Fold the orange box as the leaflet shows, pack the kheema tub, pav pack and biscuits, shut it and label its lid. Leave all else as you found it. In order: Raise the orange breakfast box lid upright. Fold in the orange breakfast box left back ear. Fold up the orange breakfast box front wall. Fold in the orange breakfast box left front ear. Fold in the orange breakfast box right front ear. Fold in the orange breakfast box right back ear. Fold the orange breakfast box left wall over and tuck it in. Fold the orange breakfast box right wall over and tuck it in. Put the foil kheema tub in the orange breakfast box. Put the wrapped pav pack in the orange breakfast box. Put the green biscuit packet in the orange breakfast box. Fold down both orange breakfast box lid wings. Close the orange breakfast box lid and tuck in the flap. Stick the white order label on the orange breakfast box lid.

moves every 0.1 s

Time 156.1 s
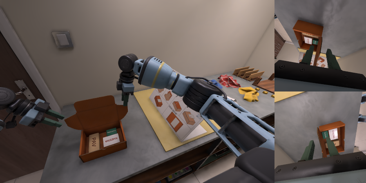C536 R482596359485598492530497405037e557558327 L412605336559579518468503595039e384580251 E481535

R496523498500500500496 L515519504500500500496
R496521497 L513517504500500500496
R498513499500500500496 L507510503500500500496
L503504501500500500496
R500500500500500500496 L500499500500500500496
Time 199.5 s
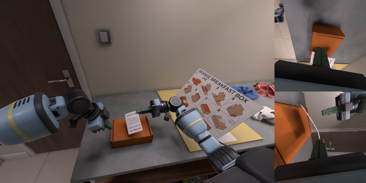C536 R499608355402513485490402484000e584613294 L469610331535592519484486598000e393558269 E481535

L500501501
hold
hold
hold
R502512500500501500500 L512503501
R504523501500503501500 L525506503e516500512
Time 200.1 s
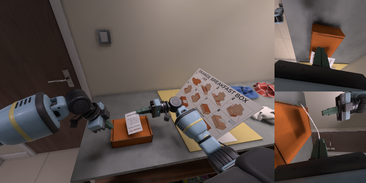C536 R499610356402513486490402484000e585613294 L471611332535592519484486598000e395558270 E481535

R503524502 L532509505
R502519504 L535509506
R500515505500501500500 L539511506
R499514505 L541513506
R499512505 L540515506
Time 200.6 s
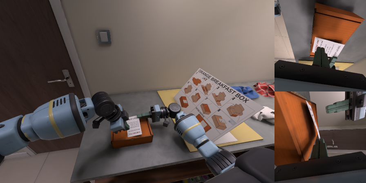C536 R500620357401512489490402485000e582615292 L491616335535592518484487598000e410561278 E481535

R500509505 L535517506e532506511
R500505503 L522520504
R500502501 L509522502
L501521500
L499514500
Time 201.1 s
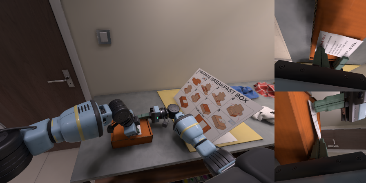C536 R499623359401512489490402485000e581615293 L502627336535592518484487598000e421566281 E481535

L500507500
hold
hold
hold
hold
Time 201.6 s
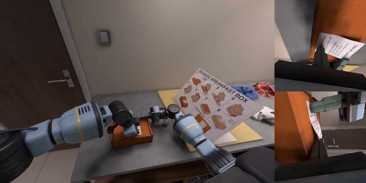C536 R499623359401512489490402485000e581615293 L502628337535592519483486598000e421567281 E481535

R500500501
L500505500
R501500501
hold
hold
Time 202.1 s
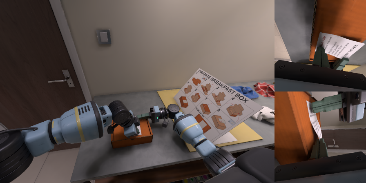C536 R499623359401512489490402485000e581615293 L502628337535592519483486598000e421567281 E481535

R501499501500500500507
R501498501500500500510
R501498501
R502498502
R510498503
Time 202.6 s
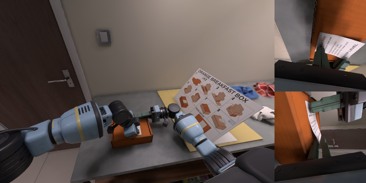C536 R500622359401512489490402485010e581615293 L502628337535592519483486598000e421567281 E481535

R520495504
R522486504
R519475503500500500504 L500504500
R517465503 L500499500
R515463503 L499493503
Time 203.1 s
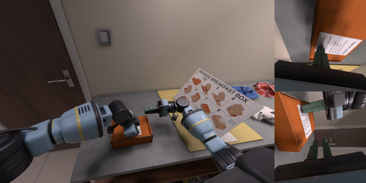C536 R511610361401512489490402484014e588612294 L501627337535592519483487598000e420567281 E481535

R508475502 L497491518
R502491500 L495494531
L496501523
L498507508
L500509501
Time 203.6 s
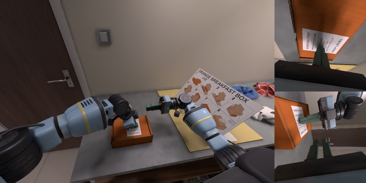C536 R512606361401512489490402484014e590610295 L500627346535592518484487598000e425567282 E481535

L500508500
L500505500
L500504500
L500499500
L499493503
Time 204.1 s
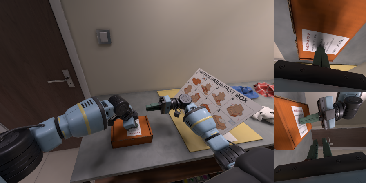C536 R512606361401512489490402485014e590610294 L500627346535592519484486598000e426567282 E481535

L497491518
L495494531
L497502523
L499507509e508499501
L500508501
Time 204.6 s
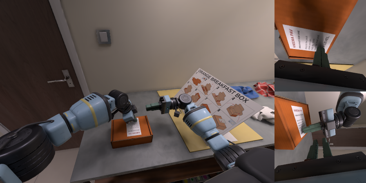C536 R512606361401512489490402485014e590610294 L498627355535592519484486598000e433566284 E481535

L499507500
L500506499
hold
hold
hold
hold
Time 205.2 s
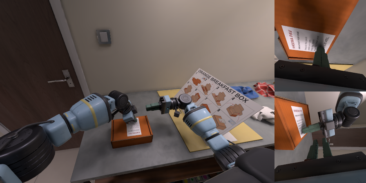C536 R512606361401512489490402484014e590610295 L498627356535592519483486598000e433567284 E481535

R500500501500500500515 L500492499
R500500501500500500530 L499480497500500501512
R500499500 L495472489
R500499499500500500525 L491473477500500500527
L487475469
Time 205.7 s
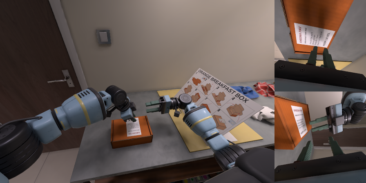C536 R512606361401512489490402484058e590610295 L496617350534592519483486598026e425562283 E481535

L485476464500500500518e460485490
L484477462e461484488
L484477462499500500519e465486487
L485477462e468487485
L486479464e472488485
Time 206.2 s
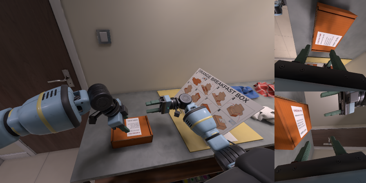C536 R512606361401512489490402485060e590610295 L488604330534592520483486597060e405554276 E481535

L491487477e483492491
R500502500
hold
hold
hold
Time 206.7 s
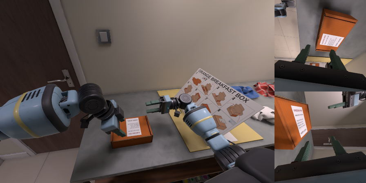C536 R512606361401512489490402485060e590610294 L486601324534592519483486598060e401552274 E481535

hold
hold
R499500499 L500500500
hold
hold
hold
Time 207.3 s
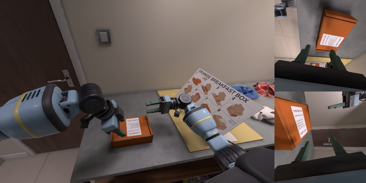C536 R512605361401512489490402485060e590610294 L486601324534592519483486598060e401552274 E481535

L500500500
hold
hold
hold
hold
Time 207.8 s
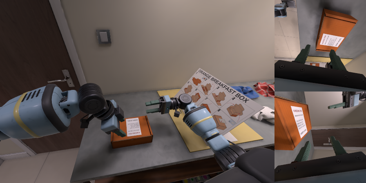C536 R512605361401512489490402485060e590610294 L486600324534592519483486598060e401552274 E481535

done
